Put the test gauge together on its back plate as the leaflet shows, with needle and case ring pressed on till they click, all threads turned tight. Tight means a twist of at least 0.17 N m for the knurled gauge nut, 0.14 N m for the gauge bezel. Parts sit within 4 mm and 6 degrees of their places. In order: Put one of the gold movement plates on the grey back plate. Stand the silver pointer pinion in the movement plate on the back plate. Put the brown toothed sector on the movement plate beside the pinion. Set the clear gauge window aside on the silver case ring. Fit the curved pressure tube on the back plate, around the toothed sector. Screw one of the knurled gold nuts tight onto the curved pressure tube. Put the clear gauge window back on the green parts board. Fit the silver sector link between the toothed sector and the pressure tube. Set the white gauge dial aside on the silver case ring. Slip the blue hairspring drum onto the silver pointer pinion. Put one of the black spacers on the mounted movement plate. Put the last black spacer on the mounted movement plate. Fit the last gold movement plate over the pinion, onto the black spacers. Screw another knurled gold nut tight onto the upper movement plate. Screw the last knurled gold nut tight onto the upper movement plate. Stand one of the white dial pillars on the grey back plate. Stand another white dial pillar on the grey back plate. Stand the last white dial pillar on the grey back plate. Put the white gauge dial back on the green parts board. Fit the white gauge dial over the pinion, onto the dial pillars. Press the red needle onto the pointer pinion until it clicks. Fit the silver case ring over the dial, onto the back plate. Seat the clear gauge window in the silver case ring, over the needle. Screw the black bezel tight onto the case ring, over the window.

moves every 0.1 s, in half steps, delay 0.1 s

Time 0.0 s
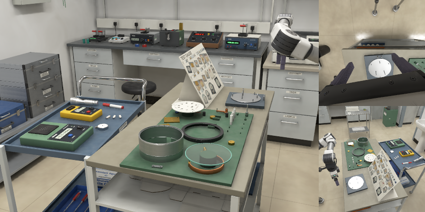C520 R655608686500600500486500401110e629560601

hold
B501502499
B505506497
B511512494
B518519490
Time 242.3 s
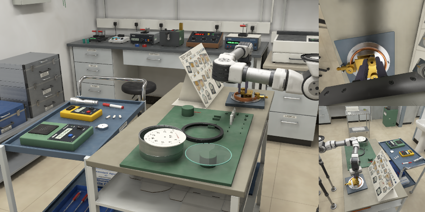C520 R608642682501600499402501521022e567589603

R500500500
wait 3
R500500500500500500510
R500500500500500500506
hold
hold
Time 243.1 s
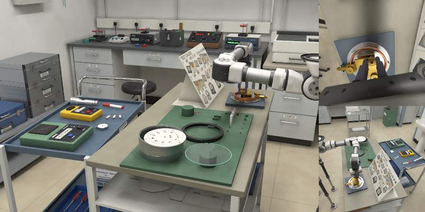C520 R608642682501600499402501521022e567589603

hold
R499500502500472500500
R497502501500430500500
R498502499500400500500
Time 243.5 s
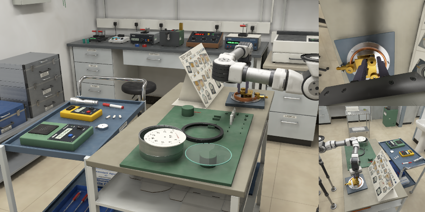C520 R608642682501600499401501515028e567588602

R498500499499392502500
R500498500499390502500
R502500501500390500500
R500502500498390499500
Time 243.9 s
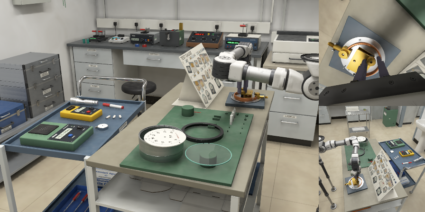C520 R608642683500600499417500444028e567586602

R500500500498390499500e500498500
R500498500500390500500
R500500500500392500500
R500500500499392502500
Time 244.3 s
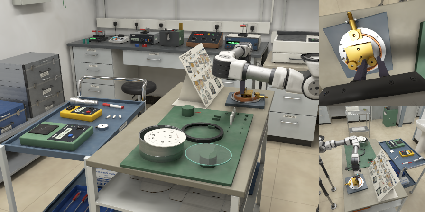C520 R608642683501600499481499402028e567585602

R500500500499390502500
R502500501500390500500
R500500500500390500500
R500500500500390500500
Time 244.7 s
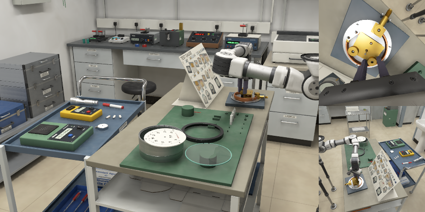C520 R608642683501600499556499417028e568581602

R500500500498390499500
R500500500498390499500
R500500500500390500500
R500500500499392502500
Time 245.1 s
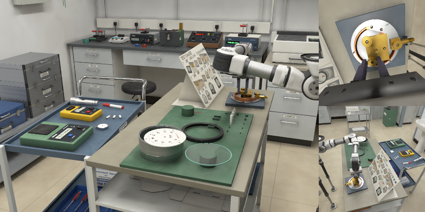C520 R608642683502600499598498481028e568578601

R500500500499392502500
R500500500500390500500
R500500500500390500500e504486500
R500498500498390499500
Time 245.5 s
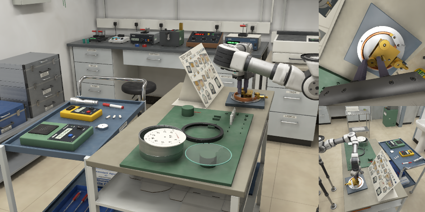C520 R608642683501600500588499547028e569573601

R500500500497390501500
R500500500499390502500
R502500501500392500500
R500500500500392500500
